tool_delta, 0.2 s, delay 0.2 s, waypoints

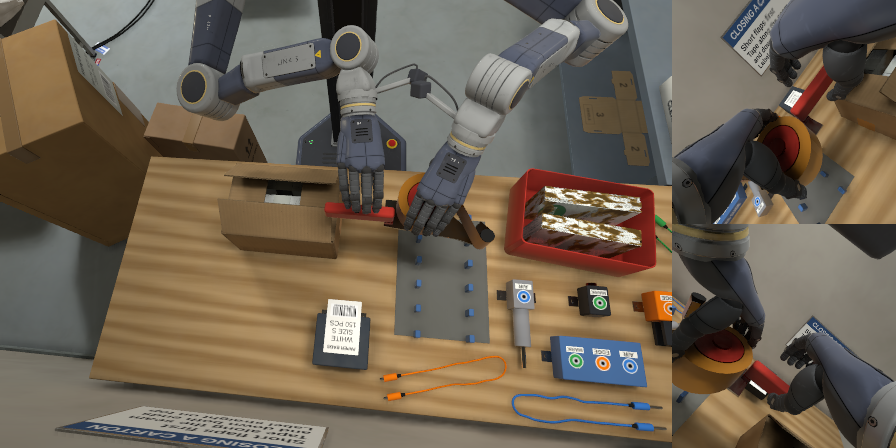R 27 621 269, 2 89 -45, 5 -45 -89, 56, tips 15 11 124, 21 82 125, 4 82 125, -12 83 122, -27 85 109. L 132 655 269, 0 100 0, 51 0 86, 96, tips 15 10 123, 21 -111 120, 4 -109 125, -13 -103 122, -28 -102 103. Base. Camera 926, -5 94 32, 100 5 0

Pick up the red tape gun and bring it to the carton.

R503497518500500500501t500500500i500501500m500500500r500500500l500500500 L499500498500500499492t497481502i499518505m500520502r500506501l500501501 B500500500
